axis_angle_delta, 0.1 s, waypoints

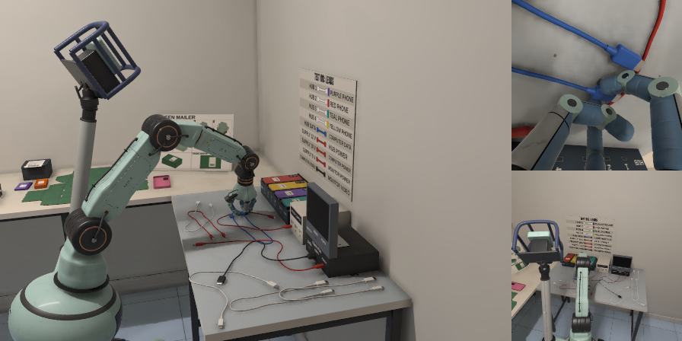R 514 238 5, -2 25 -97, -8 97 25, 22, tips 0 28 100, 14 5 135, -14 4 136. Base. Camera 172 -1407 710, 22 93 -30, 97 -24 -2

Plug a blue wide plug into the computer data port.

position: -0.7 5.3 2.3; rotation: -0.30 0.20 -0.93 0.5; gripper: 0.8; thumb: 0.0 0.0 0.1; index: -1.0 -0.2 -0.5; middle: 0.9 -0.2 -0.4
base: 0.0 0.0 0.0
